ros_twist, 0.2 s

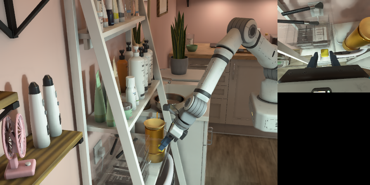R 555 464 191, 57 -2 -82, -3 -100 0, 39. Camera 365 1545 813, 24 -91 -33, -97 -25 -2

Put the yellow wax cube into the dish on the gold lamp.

twist: {linear: {x: 0.030, y: -0.001, z: -0.040}, angular: {x: 0.00, y: 0.00, z: 0.00}}
gripper: {position: 0.039}
